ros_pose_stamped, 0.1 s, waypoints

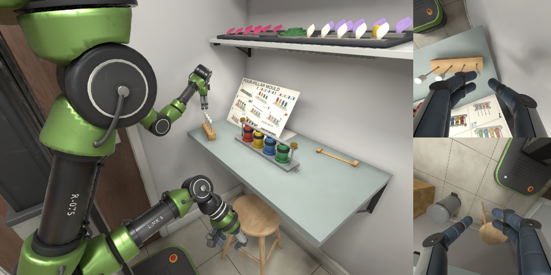R 272 -271 860, 10 -3 -99, -47 88 -8, 34, tips 0 -26 146, 12 25 146, -12 25 147. L 615 406 1027, 6 11 -99, 42 90 13, 20, tips 0 19 146, 12 -18 147, -12 -18 146. Base. Camera 51 -568 1484, 43 74 -52, 84 -54 -8
right_pose: {position: {x: 0.2723, y: -0.2706, z: 0.8599}, orientation: {x: -0.245, y: 0.968, z: -0.028, w: 0.045}}
right_gripper: {position: 0.0340}
right_thumb: {thumb_x: 0.0000, thumb_y: -0.0258, thumb_z: 0.1457}
right_index: {index_x: 0.0115, index_y: 0.0255, index_z: 0.1465}
right_middle: {middle_x: -0.0115, middle_y: 0.0251, middle_z: 0.1471}
left_pose: {position: {x: 0.6153, y: 0.4064, z: 1.0265}, orientation: {x: 0.215, y: 0.975, z: 0.062, w: 0.015}}
left_gripper: {position: 0.0197}
left_thumb: {thumb_x: 0.0000, thumb_y: 0.0192, thumb_z: 0.1456}
left_index: {index_x: 0.0115, index_y: -0.0176, index_z: 0.1466}
left_middle: {middle_x: -0.0115, middle_y: -0.0176, middle_z: 0.1465}
base: {forward: 0.0000, left: 0.0000, turn_left: 0.000}

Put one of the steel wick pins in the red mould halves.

right_pose: {position: {x: 0.2731, y: -0.2701, z: 0.8601}, orientation: {x: -0.247, y: 0.968, z: -0.028, w: 0.044}}
right_gripper: {position: 0.0347}
right_thumb: {thumb_x: 0.0000, thumb_y: -0.0261, thumb_z: 0.1447}
right_index: {index_x: 0.0115, index_y: 0.0256, index_z: 0.1464}
right_middle: {middle_x: -0.0115, middle_y: 0.0252, middle_z: 0.1470}
left_pose: {position: {x: 0.6156, y: 0.4037, z: 1.0264}, orientation: {x: 0.211, y: 0.976, z: 0.058, w: 0.013}}
left_gripper: {position: 0.0198}
left_thumb: {thumb_x: 0.0000, thumb_y: 0.0195, thumb_z: 0.1456}
left_index: {index_x: 0.0115, index_y: -0.0183, index_z: 0.1472}
left_middle: {middle_x: -0.0115, middle_y: -0.0185, middle_z: 0.1471}
base: {forward: -0.0001, left: 0.0000, turn_left: 0.000}
